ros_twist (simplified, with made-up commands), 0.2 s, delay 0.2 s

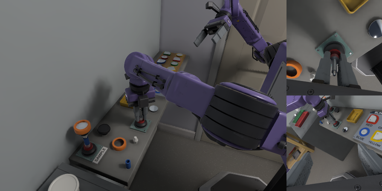R 354 -286 235, 47 73 -49, 61 -67 -43, 94. L 567 28 47, 0 0 -100, -86 -51 -1, 18. Base. Camera 436 521 518, 19 -78 -59, -97 -23 -1

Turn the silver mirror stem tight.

right_twist: {linear: {x: 0.000, y: 0.000, z: 0.000}, angular: {x: 0.00, y: 0.00, z: 0.00}}
right_gripper: {position: 0.094}
left_twist: {linear: {x: 0.002, y: 0.001, z: 0.000}, angular: {x: 0.01, y: 0.00, z: -2.07}}
left_gripper: {position: 0.012}
cmd_vel: {linear: {x: 0.000, y: 0.000}, angular: {z: 0.00}}
